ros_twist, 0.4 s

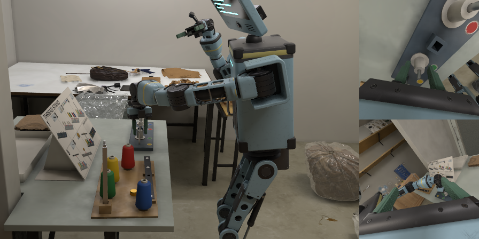R 324 -306 510, 48 87 -13, 77 -49 -41, 110. L 517 -5 54, -7 14 -99, -91 -42 0, 44. Base. Camera 268 1682 724, 3 -94 -33, -100 -5 5

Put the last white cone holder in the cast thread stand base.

right_twist: {linear: {x: 0.000, y: 0.000, z: 0.000}, angular: {x: 0.00, y: 0.00, z: 0.00}}
right_gripper: {position: 0.110}
left_twist: {linear: {x: 0.003, y: -0.007, z: 0.050}, angular: {x: 0.00, y: 0.00, z: 0.00}}
left_gripper: {position: 0.052}
cmd_vel: {linear: {x: 0.000, y: 0.000}, angular: {z: 0.000}}
